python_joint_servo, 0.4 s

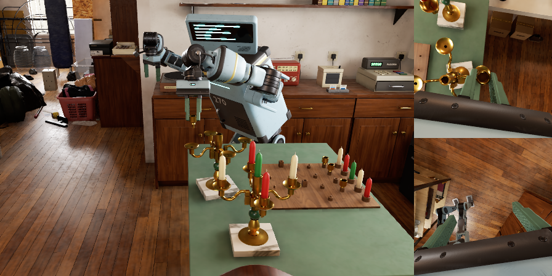R joints 157 83 -91 127 -63 115 -130, 320 -388 233, 0 0 -100, 0 -100 0, 110. L joints -34 140 85 63 77 -101 -115, 652 428 294, 28 34 -90, 75 -66 -2, 24. Torso joints 366. Base. Camera 1362 1376 702, -58 -72 -38, -78 63 1
right.servo_j([2.746, 1.457, -1.585, 2.223, -1.095, 2.014, -2.267])
right.gripper.move(0.110)
left.servo_j([-0.598, 2.435, 1.482, 1.096, 1.339, -1.757, -2.010])
left.gripper.move(0.024)
torso.move(0.366)
base.move(0.000, 0.000, 0.000)

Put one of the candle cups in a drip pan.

right.servo_j([2.748, 1.457, -1.584, 2.221, -1.093, 2.016, -2.266])
left.servo_j([-0.641, 2.413, 1.448, 1.150, 1.343, -1.694, -1.967])
left.gripper.move(0.000)
